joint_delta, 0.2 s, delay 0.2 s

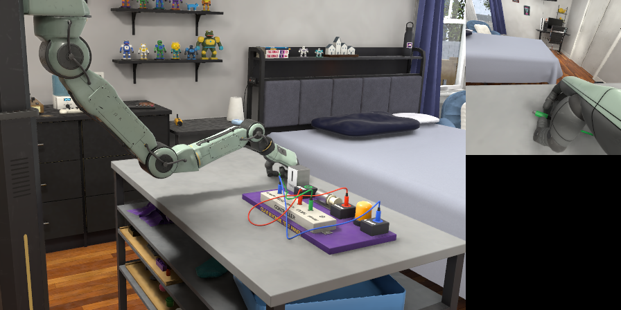R joints 16 34 73 2 -62 38, 826 -165 1, 32 32 -89, 71 -70 0, 9, tips 22 36 128, 24 77 130, 8 52 90, -13 48 79. Torso joints 534. Base. Camera -614 -1278 536, 70 67 -24, 69 -72 2

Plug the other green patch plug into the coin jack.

R500499493500507500493t500503500i501492500m500500500r500500500 B500500500
